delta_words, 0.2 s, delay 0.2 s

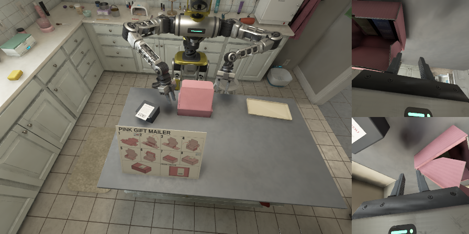R -5 715 605, 28 91 -31, 60 9 80, 30. L 317 696 677, -15 78 -61, 96 -2 -27, 45. Base. Camera 1715, 2 83 56, 100 -3 0

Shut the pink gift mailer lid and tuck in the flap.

R right 33 down 9 near 53 tipaway 5 ccw 24 tipleft 3 L left 10 up 41 near 10 tipaway 14 cw 20 tipright 10 B500500500
